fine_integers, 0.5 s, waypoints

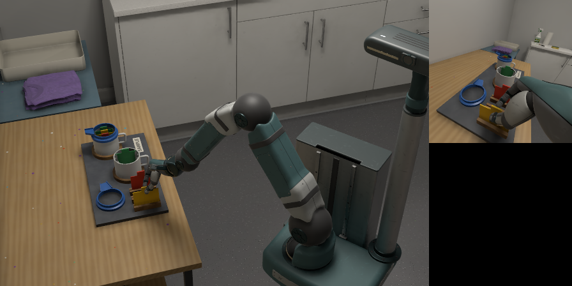R 58 -585 105, 41 -29 -87, -61 -79 -2, 6, tips 15 32 125, 15 62 125, 7 44 74. Base. Camera 1169 506 1496, -63 -46 -62, -58 81 -2
5808,-58526,10522,27417,-9508,7460,623,1539,3168,12468,1542,6202,12521,662,4379,7385,0,0,0

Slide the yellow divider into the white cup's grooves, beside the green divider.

5901,-58578,10355,27391,-9520,7444,0,1539,3767,12368,1642,5802,12521,659,4391,7389,-2,0,-4
